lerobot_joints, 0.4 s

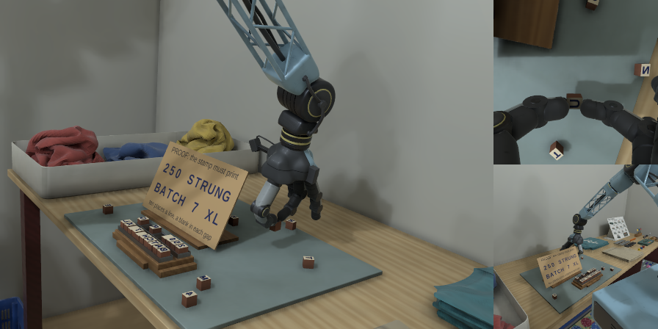R joints 36 58 41 92 -28 45 -14, 779 -16 69, -1 22 -97, 91 41 9, 12, tips 0 -20 158, 30 101 174, 0 15 160, -30 102 173. Torso joints 515. Base. Camera 288 -922 443, 40 88 -25, 92 -39 8
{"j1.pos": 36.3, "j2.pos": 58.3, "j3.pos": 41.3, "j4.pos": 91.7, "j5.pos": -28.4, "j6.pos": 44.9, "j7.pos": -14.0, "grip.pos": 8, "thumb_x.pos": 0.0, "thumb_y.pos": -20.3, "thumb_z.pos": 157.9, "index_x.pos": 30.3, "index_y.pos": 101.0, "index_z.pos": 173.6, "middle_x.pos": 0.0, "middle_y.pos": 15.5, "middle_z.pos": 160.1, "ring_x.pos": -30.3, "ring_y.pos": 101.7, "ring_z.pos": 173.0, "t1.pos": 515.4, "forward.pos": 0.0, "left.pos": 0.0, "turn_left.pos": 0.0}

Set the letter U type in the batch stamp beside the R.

{"j1.pos": 37.9, "j2.pos": 56.1, "j3.pos": 52.4, "j4.pos": 87.4, "j5.pos": -33.6, "j6.pos": 65.3, "j7.pos": -45.4, "grip.pos": 0, "thumb_x.pos": 0.0, "thumb_y.pos": -16.9, "thumb_z.pos": 156.1, "index_x.pos": 30.3, "index_y.pos": 100.8, "index_z.pos": 173.5, "middle_x.pos": 0.0, "middle_y.pos": 10.3, "middle_z.pos": 157.8, "ring_x.pos": -30.3, "ring_y.pos": 99.4, "ring_z.pos": 173.7, "t1.pos": 514.0, "forward.pos": 0.1, "left.pos": 0.0, "turn_left.pos": 0.0}
